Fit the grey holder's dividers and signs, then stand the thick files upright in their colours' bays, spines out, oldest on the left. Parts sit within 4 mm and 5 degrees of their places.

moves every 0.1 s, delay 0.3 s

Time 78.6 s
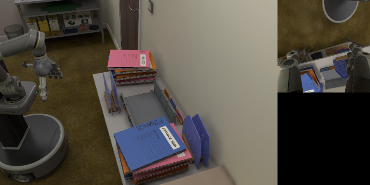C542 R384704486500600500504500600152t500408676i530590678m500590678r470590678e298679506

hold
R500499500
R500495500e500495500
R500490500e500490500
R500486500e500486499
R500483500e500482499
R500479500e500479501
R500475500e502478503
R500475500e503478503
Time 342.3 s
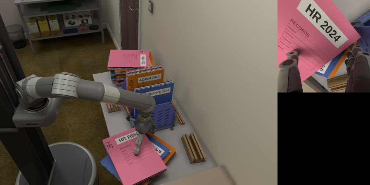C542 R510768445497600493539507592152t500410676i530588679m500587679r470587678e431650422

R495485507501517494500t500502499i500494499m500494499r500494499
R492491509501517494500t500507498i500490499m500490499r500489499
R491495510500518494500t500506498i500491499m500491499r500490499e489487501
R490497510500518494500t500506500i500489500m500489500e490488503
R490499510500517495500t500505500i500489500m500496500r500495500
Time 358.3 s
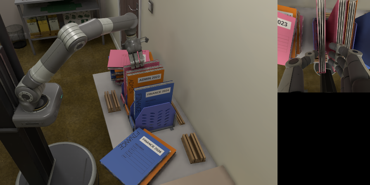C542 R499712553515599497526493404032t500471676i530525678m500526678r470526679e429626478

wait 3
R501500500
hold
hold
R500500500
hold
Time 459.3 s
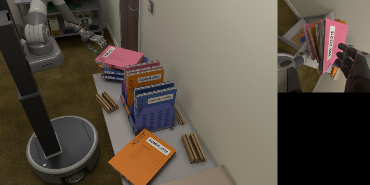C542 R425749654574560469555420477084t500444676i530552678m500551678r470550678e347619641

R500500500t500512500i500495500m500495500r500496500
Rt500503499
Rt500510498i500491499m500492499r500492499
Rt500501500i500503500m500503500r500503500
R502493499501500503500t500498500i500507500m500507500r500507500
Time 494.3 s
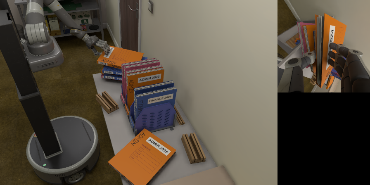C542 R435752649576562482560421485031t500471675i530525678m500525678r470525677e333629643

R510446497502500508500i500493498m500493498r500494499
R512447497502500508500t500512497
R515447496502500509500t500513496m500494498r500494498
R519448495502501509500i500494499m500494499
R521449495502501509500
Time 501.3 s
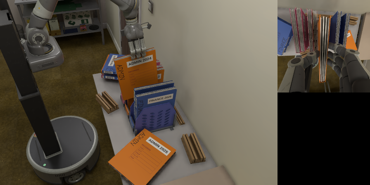C542 R501679525515599491527487405020t500476676i530518678m500519678r470519678e403581569

R507520503e512509501
R505517502e510508500
R500518501500500498500e506504499
R495519499500500497500e502501498
R492518498501500497500e501500497
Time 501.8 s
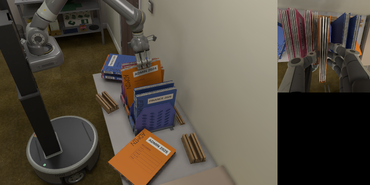C542 R509697528515598491527487405020t500476676i530518678m500519678r470519678e415590572

R493515498e501500496
R496507499500500498500
R497500500
hold
hold
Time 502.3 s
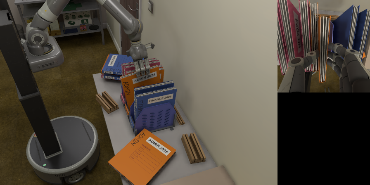C542 R507709527518598491526487404020t500476676i530518678m500519678r470519678e418592571

hold
R500497501501500499500
R500497502502500499500
hold
hold
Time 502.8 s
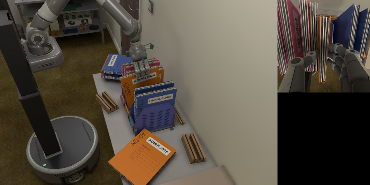C542 R507709527519598491526487404019t500476676i530519678m500519678r470519678e417592571

R499497500
R500501499501500500500t500518493i500493498m500492497r500491497
Rt500506498i500498499m500497499r500497499
Rt500499500i500501500m500501500r500501500
Rt500498500i500502500m500502500r500502500
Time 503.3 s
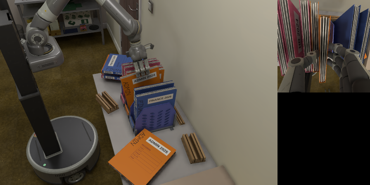C542 R507709527519598493526488404019t500476676i530519678m500519678r470519678e417591570

Rt500497500i500503500m500503500r500503500
Rt500495500i500504500m500503500r500503500
Rt500495500i500505500m500505500r500503500
Rt500495500
R500500500i500502499r500502500
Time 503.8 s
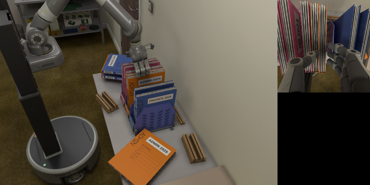C542 R507709527519598494527489404025t500474676i530522679m500522679r470523678e418592570

hold
Rt500497500
R499499500t500498500
R499497501
R500497501t500501500
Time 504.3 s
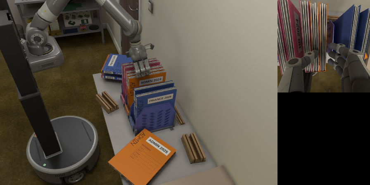C542 R507709527519598494526489404033t500470676i530526678m500526679r470526678e418592570

Rt500503500
hold
hold
hold
hold
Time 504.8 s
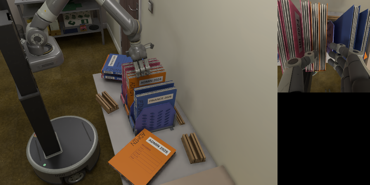C542 R507709527519598494526489404033t500470676i530526678m500526679r470526678e417591570

hold
R501500499
hold
R500500500
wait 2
R493491494497498499500t500498500i500502500m500501499r500502500
R485483487495496498500m500502499
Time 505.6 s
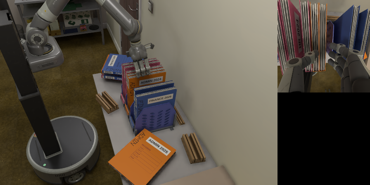C542 R507709527519598494526489404031t500472676i530526678m500526679r470526678e418591570

R475484478494496497500t500498500i500502500m500502500r500502500
R467493469492495497500t500498500i500502500m500502500r500502500
R464502464492495498500
R464508464492495498500t500498500i500502500m500502500r500502500
R467515464491495498500
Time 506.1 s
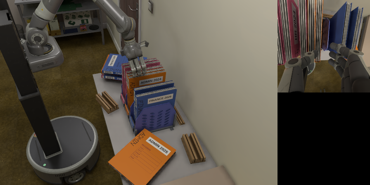C542 R499703520523596487531480407035t500470676i530528678m500528678r470528678e411586569

R471522465491494498500t500498500i500502500m500502500r500502500
R479529465490494498500
R487534465489495498500t500498500i500502500m500502500r500502500
R494539468489495499500
R499542470490495500500t500498500
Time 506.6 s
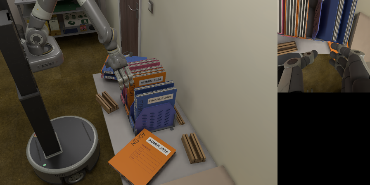C542 R481711499530592474540464416040t500468676i530531678m500530678r470531678e403580562

R502544472491495499500i500501500m500501500r500501500
R504544473492495498500i500501500m500501500r500501500
R504545473492495497500t500499500m500501500
R505545474493494497500
R504545475493494496500
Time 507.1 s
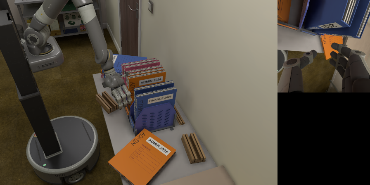C542 R480734481534585461547448429043t500465676i530532678m500532678r470532678e417590548

R503545474493494494500
R502546474493493494500
R502546474493493494500
R502547475493494494500
R504545477493494494500
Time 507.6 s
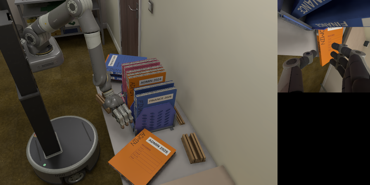C542 R482758466545576453550435442045t500465676i530533678m500533678r470533678e430610527

R505537482494495495500
R505526488496497496500
R504514494498498498500
R502505498
hold
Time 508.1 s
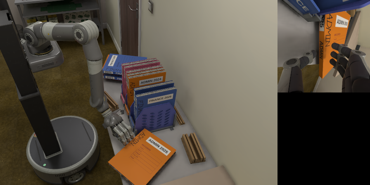C542 R484781454556566450549425456045t500465676i530533678m500533678r470533678e437637511

hold
R506506495
R511510490500500499500
R513508488
R511504490
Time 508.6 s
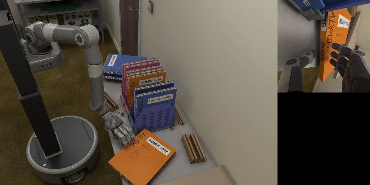C542 R485783452558564450549424458045t500465676i530533678m500533678r470533678e437642509

R506500495
R502500499
hold
hold
Rt500504500i500496500m500496500r500495500
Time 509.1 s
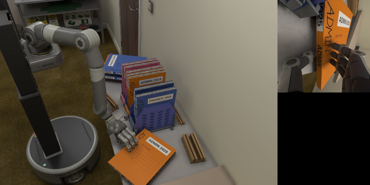C542 R490786448558564450548423458044t500465676i530533678m500533678r470533678e438647508

Rt500512500i500488500m500488500r500488500
Ri500488500m500488500r500488500
Rt500501500i500500499m500500499r500499500
Rt500506497i500499498m500499498r500498498
Rt500512495i500496497m500496497r500495497
Rt500515495i500493498m500493498r500492497
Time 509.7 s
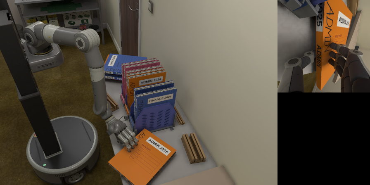C542 R490786448558564450548423458037t500468677i530528679m500528679r470528680e438647508

Rr500491497
Rt500514496i500493499m500492499
Rr500491498
hold
R500497500
R501485499502500502500
R502470497503500504500
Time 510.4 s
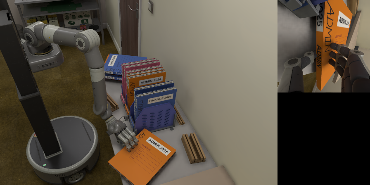C542 R490786448559563449548423458036t500469676i530528678m500528678r470529678e438647508

R505455495504500505500
R509447492505500506500t500515496i500494498m500494498r500493498
R513445488505500506500i500494498m500494498
R515446486505500505500i500494499m500494499r500494499
R518449484505500505500t500511497i500494499m500494499r500493499
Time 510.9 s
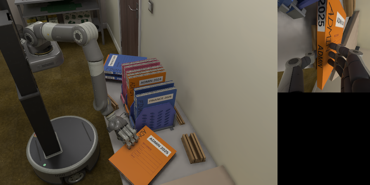C542 R491775447556567452551426456029t500472675i530525677m500525678r470525677e435636509

R522450481504500505500t500512496
R525452478505500506500t500513496i500496499m500495499
R523454478506500506500r500495499
R510459484508500509500i500495499
R497465491510499512500t500514495i500494499m500494498r500493498
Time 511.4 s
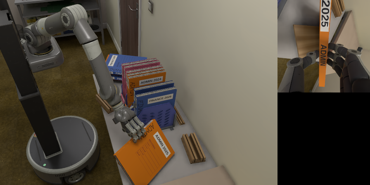C542 R501748438548577458558436450021t500476675i530520677m500520677r470520677e425616509

R491469494511500512500
R489474495512500513500
R487487496513500515500i500493498m500493498
R491496495513500514500
R492496496512500512500
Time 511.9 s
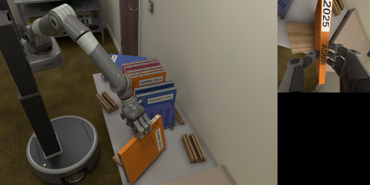C542 R505729430532590472568457441020t500477675i530521678m500521678r470521678e416613499

R492496497510500510500
R495501498506500507500
R498506500
R499503501500500501500t500515495
R499498501
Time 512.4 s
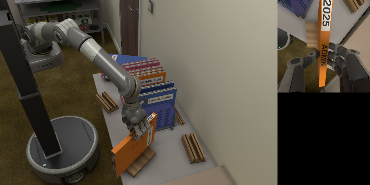C542 R499727428508600494575490435021t500476676i530520678m500520678r470520678e420630492

hold
hold
hold
R499496501
R499497501t500512496i500495499m500496499r500495499
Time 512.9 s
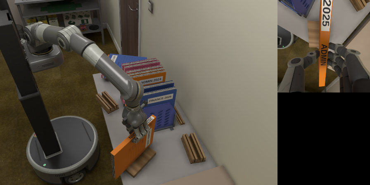C542 R499731428505600496576494435020t500477676i530520678m500520678r470520678e422635492

R499499501t500509497i500497499m500497499r500497499
R499501501t500507497m500498499
Rt500506498i500498499r500498499
Rt500505498m500498499
Rt500504499m500499500r500499500
Ri500499500
Rt500505498i500498499r500498500
Rt500510497i500495499m500495499r500495499
R500498501t500516494i500492498m500492498r500492498
R498487501500499501500t500518493i500491497m500492497r500491497
R494474502499497502500m500492497
R484459504497492504500t500517493
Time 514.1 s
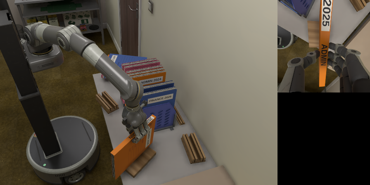C542 R499731428505600496576494435021t500476676i530521678m500521678r470521678e422635492

R473452510496488506500t500516494m500493498r500492498
R467455517496488507500i500493498r500493498
R465462523496488508500i500494498
R468468531497487508500t500516494
R471472538498488507500t500515494m500494498
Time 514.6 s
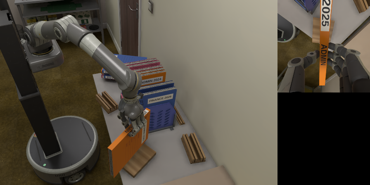C542 R492718430500600492583496444020t500477676i530520678m500520678r470520678e419621496

R474476543499489506500t500514494i500494498e479462526
R477479546499489505500
R480482548500489503500
R483483550501489503500
R484484550501489503500i500495499r500493498
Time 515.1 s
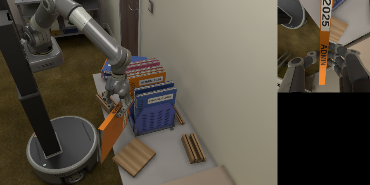C542 R475703447491599485594503465020t500477676i530520678m500520678r470521679e407596510

R486486551501490502500
R486487552501490502500
R485487551501489501500
R485487551501489501500
R484487550502489502500
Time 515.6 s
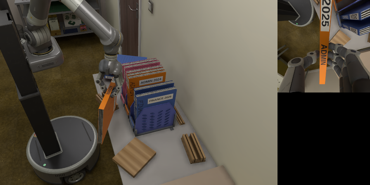C542 R465697474492598484599506485020t500477676i530520678m500520678r470521679e394580526

R484488550502489502500t500513495m500495499
R483489550502489501500t500515494i500494498m500494498r500493497
R482489550503489501500t500522490i500490497m500490496r500489495
R482490550503488502500t500523490m500489496r500488495
R483491550503487502500i500489497
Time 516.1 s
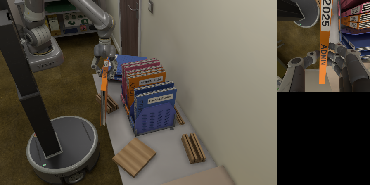C542 R456692502494599485599507507021t500477676i530520678m500521678r470521679e381572541

R484492550504487501500
R485493550504487501500t500523489
R485494550505487501500
R488496551506486500500
R490496551506485500500
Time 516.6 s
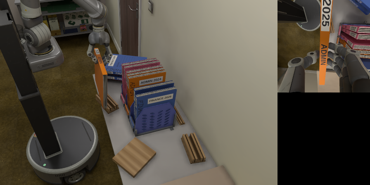C542 R447689530497599489595507531020t500477676i530520678m500520678r470520679e366568553

R493497552506485500500
R496498552507485499500
R499499552508485499500
R501498552508484499500
R505499552508484498500
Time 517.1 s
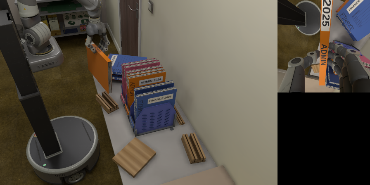C542 R440688558499600498582502557019t500478676i530520679m500520678r470520678e357567559

R509500551508485497500
R512501551508485497500
R514501550508485497500
R516501550508485497500
R518501549508485496500e535506495
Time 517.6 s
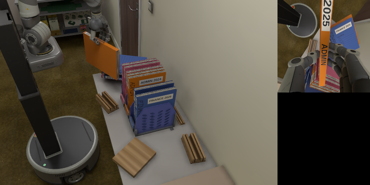C542 R441690587501599511562491578019t500478676i530521679m500521678r470520678e360567559

R521501548507486495500e538509494
R524501547507487495500t500522490i500487495m500488496e540511497
R523502546506488496500e540512502
R522502544506489496500e537514504
R520502538505491496500e531514506
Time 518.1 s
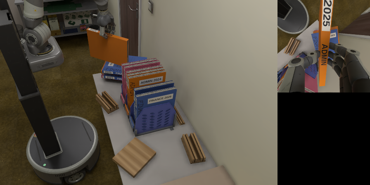C542 R450694615503597523536478591019t500478675i530521679m500521679r470521679e378570557

R516501531504493496500
R512499523503495497500
R508498516502497498500
R505497508502498499500
R502496503
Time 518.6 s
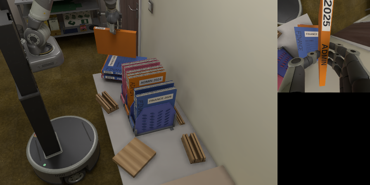C542 R460697637504595530515470594019t500479675i530521679m500521679r470521679e397577560

hold
hold
hold
R499496499502500500500
hold
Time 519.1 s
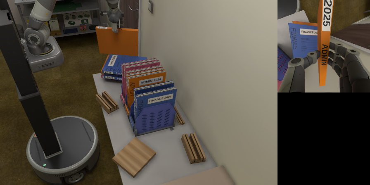C542 R463698642504595531512469594019t500479675i530521679m500521679r470521679e401579561

hold
hold
hold
R499501491505501499500t500520492
R498507481510500498500t500518493i500488495m500488496r500488496
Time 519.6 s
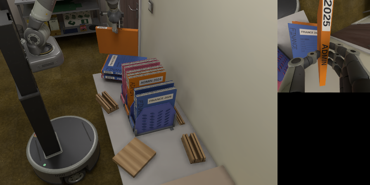C542 R462698642504595532512468594019t500479675i530521679m500521679r470521679e401579561

R497511474513500498500t500517493m500489496r500489496e502501470
R497513472515500498500t500516494i500489496e504504465
R497514472515500498500t500515494i500490496m500490496r500489496e508510459
R496514472515501498500e512516450
R496514471515501498500t500514495r500490496e515523442
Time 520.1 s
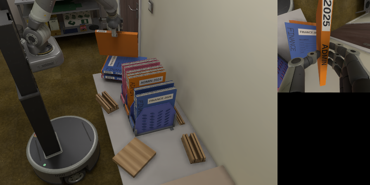C542 R462703634506589545511455589019t500479675i530521679m500522679r470522679e401579553

R496519468514500498500
R495525466513500499500
R495534468510500500500
R495541472507499500500t500512496i500491497m500491497r500490497
R494548477506499500500t500511497i500493498m500492498
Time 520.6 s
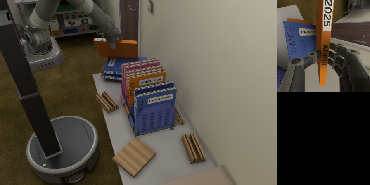C542 R460713618510575565509434575019t500479674i530522679m500522679r470522679e407588526

R495555484504499500500t500511497i500495499m500495499r500494499
R496555487503499500500t500507498i500499500m500499500r500499500
R496552488504499500500t500505498i500502501m500503501r500504502
R495549490504499500500t500505498i500505502m500505502r500506502
R495545494503500501500t500504497i500506501m500506501r500507501
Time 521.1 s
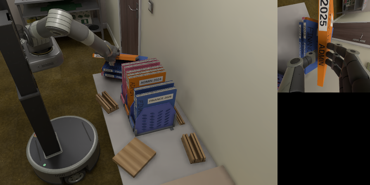C542 R459735602511566574508425565021t500472678i530516676m500516676r470516676e413616494

R496536498502500501500t500504497i500506501m500506501r500506500
R496526500502499500500t500506497i500505501r500504500
R496514500t500498497i500514501m500513500r500511500
R497504500500500500500t500496497i500517501m500514500r500511500
Rt500494498i500515500r500509500
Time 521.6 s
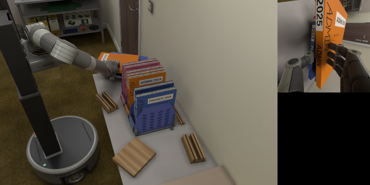C542 R458759598511559580507419559033t500466677i530522677m500523677r470523678e415647481

R498501500t500495499i500505500m500504500
Rt500498500i500499500
Rt500500501
hold
Rt500501501
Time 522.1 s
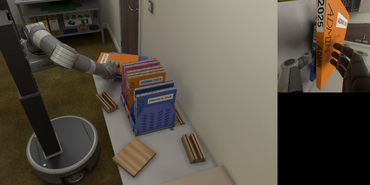C542 R457761597511558581507419558051t500461674i530538678m500536678r470535678e415652480

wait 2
R498498488e496490499
R497495476498501501500e490480496
R498487479494503505500
R499480488489505509500
R501476497487506510500
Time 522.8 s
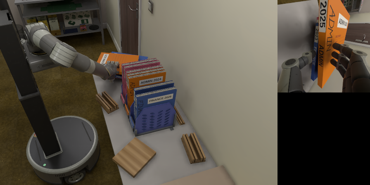C542 R457761594511559580507419559051t500462676i530536678m500536678r470535678e414650480

R500473502487506510500e509434546
R498473505487506510500e506437553
R497474509487507510500
R497475512487507508500
R495476514488508507500
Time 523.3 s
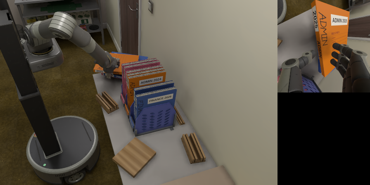C542 R456749589507576565526436572050t500462676i530536678m500536678r470535678e416620494

R494477514489509506500
R494478515489509505500
R494479516490508504500
R493482516491508503500
R491484514492509502500
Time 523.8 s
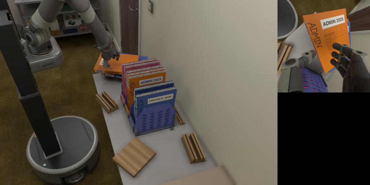C542 R453736595504589545546459578050t500462676i530536678m500536678r470535678e413591528

R491484514493509501500
R490485516493509501500
R487486518492511501500e473489530
R486487519492512500500e474491525
R486490517493511499500e478493521
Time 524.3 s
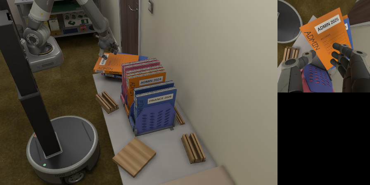C542 R449726603507595529561473574050t500462676i530536678m500536678r470535678e399578555

R487494514494510499500
R488496513495510498500
R489497514495510497500
R488499515495510497500
R488501515496510496500
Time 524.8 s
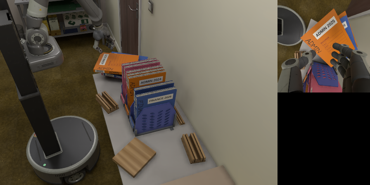C542 R442721612513598515575481563050t500462676i530536678m500536678r470535678e386573568

R489503514496510496500
R488504514497510495500
R488505515497510494500
R487507515497510494500
R487509514498510493500
